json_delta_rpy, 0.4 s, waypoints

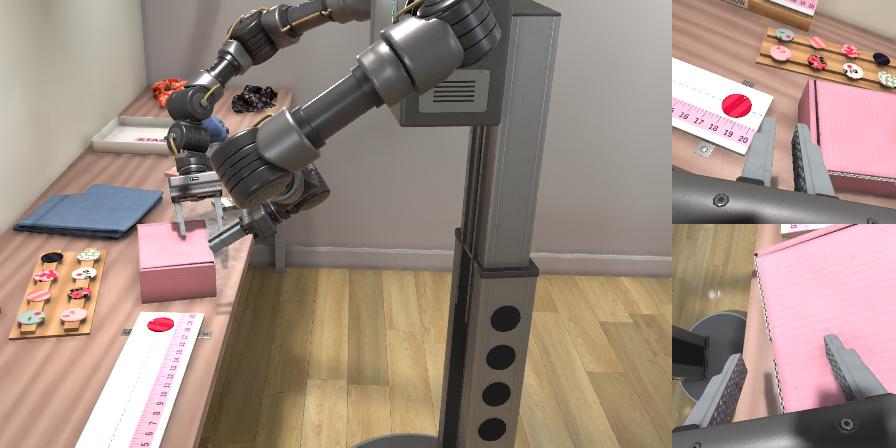R 486 -156 96, -13 63 -76, 99 10 -8, 69. L 451 21 143, 85 7 -52, 7 -100 -1, 16. Base. Camera 395 1449 809, -11 -91 -40, -99 12 2

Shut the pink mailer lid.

{"right": {"position": {"x": 0.0, "y": 0.9, "z": -4.2}, "rotation": {"roll": -0.1, "pitch": 0.0, "yaw": 0.0}}, "left": {"position": {"x": 18.9, "y": -7.7, "z": 1.7}, "rotation": {"roll": 2.6, "pitch": 7.9, "yaw": -11.3}, "grip": 0.00}, "base": {"forward": 0.1, "left": 0.0, "turn_left": 0.0}}
